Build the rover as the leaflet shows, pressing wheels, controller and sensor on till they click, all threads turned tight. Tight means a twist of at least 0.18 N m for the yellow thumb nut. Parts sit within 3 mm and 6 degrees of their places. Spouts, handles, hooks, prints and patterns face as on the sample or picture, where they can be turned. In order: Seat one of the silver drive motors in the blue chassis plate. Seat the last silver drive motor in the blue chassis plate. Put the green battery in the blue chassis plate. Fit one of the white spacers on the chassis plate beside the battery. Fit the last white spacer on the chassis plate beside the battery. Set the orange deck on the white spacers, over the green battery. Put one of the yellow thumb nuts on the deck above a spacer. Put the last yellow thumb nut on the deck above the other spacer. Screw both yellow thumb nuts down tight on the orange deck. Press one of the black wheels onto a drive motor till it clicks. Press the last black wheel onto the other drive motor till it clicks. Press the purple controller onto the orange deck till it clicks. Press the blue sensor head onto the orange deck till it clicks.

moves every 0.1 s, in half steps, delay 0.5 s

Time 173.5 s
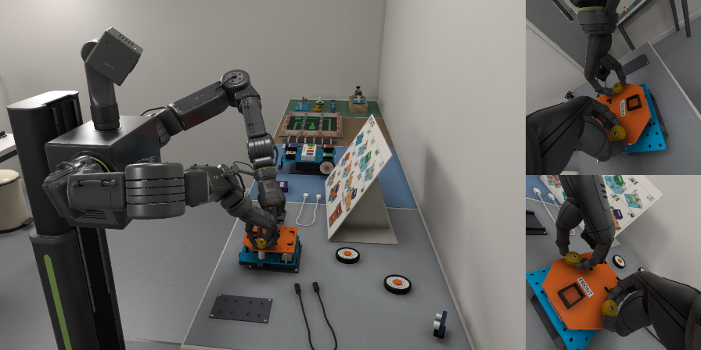C522 R497643486499600501599501512020t512524604i520556605m506556604r492534549l482534544e455573416 L502643512500600501470499595019t514476604i520443605m505444605r492467550l482467545e479571601

Rt501499500i500503500m500502500 Lt500502500i500498500m500499500
Rt501499500i500503500m500503500 Lt500502500i500497500m500498500
Rt501499500m500502500 Li500499500
hold
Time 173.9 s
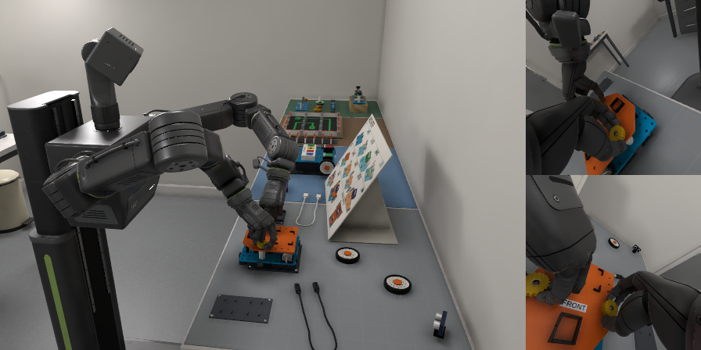C522 R498643487499600502587501450020t512524604i520557605m505556605r492534548l482535543e461558438 L502643512500600502533498594020t513476604i520443605m505444605r492465548l482466543e484587599

Lt500502500m500499500r500500502l500500501
Rt500499500r500500501 Li500499500m500499500r499501502l500500504
R497498500t500498500r500500502l501500503 Lr499499504l500500503
Rm500501500r500501504 L499500498m500499500r499500503
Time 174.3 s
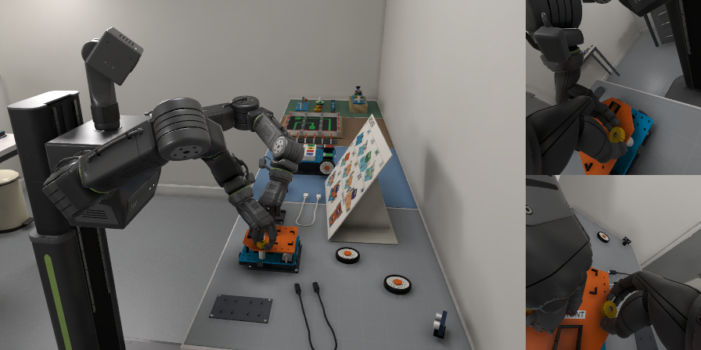C522 R498643487500600501577500436025t512521604i520559605m505558605r492533549l482534544e461556442 L502643512500600500549500587024t513479604i520442605m505442605r493466549l482467544e485588598

Ri499501500 L499500496r500499503l500500501
Rr500501503l500500501 Lr500500502l500500501
Rr500500502l500500501 Lr500500502l500500501
Rl500500501 L497498500l500500501
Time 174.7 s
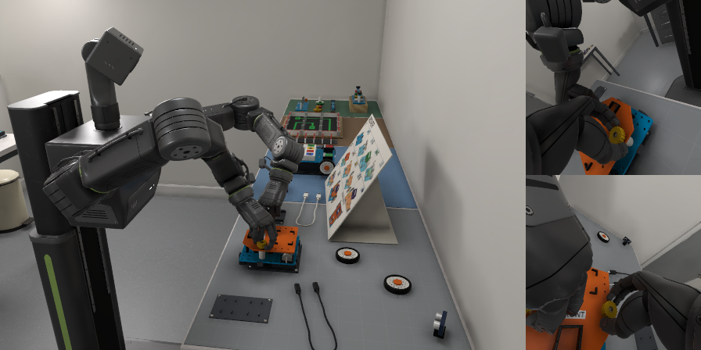C522 R498643487500600501577500436027t512520604i521559605m506559605r492533550l482534544e461556442 L502643512500600500549500587027t513481604i520441605m505441605r492467551l482467546e485588598

Rr500500501l500500501 Ll501500501
Rr500500501l500500501 Ll501500501
R496498498500486500500l500500501 L497498500500486500500l500500501
R498498497500446500500l500500501e480484470 L499500498500444500500l500500501
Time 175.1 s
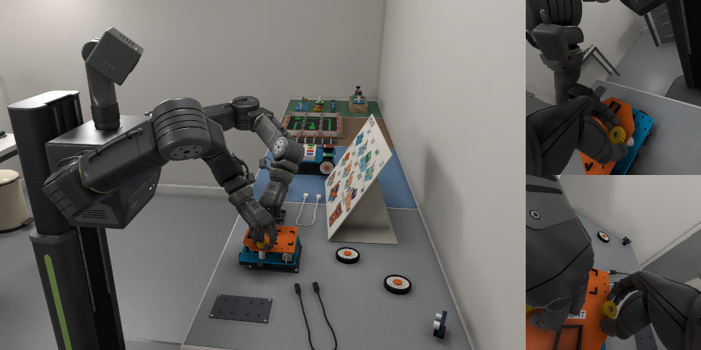C522 R498643487500600501577500436029t512519604i520560605m506560605r492534554l482533547e461556442 L502643512500600500549500587028t513481604i520440605m505440605r492466555l482467548e485588597

R498500497500406500500l500500501 L498500501502406499500l500500501
R496498498500388500500e464514405 L497498500500388500500
R494498499500386500500e464544385 L494496499499388498500
R496498498500390500500e462562383 L493498498498392501500e485446504
R499500498502390499500e461566394 L495498496498392501500e497486500
R499500498502390499500e462560413 L498498497497392500500
